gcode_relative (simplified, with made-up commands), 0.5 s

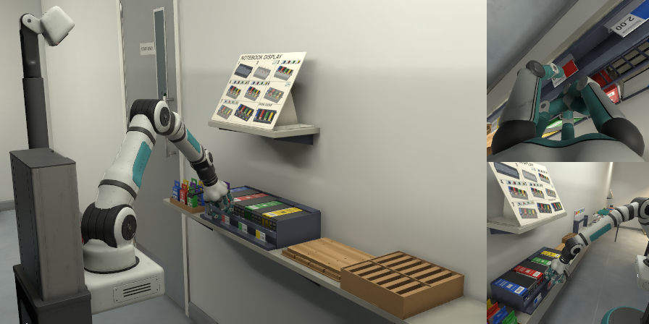R 644 388 68, 44 10 -89, 90 -5 43, 22, tips 0 -24 145, -14 4 118, 9 13 147, -9 13 147, 20 7 92. Base. Camera -347 -1274 637, 54 82 -19, 84 -55 -2

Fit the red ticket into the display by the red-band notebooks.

G91 G1 X-5.3 Y0.2 Z8.0 A0.0 B0.0 C0.0 S4.7
M100 (thumb) 0.0 12.5 -8.3
M100 (index) 45.6 -14.8 31.0
M100 (middle) -4.2 -6.0 -12.0
M100 (ring) 3.9 -5.6 -11.8
M100 (little) -36.2 -12.1 40.7
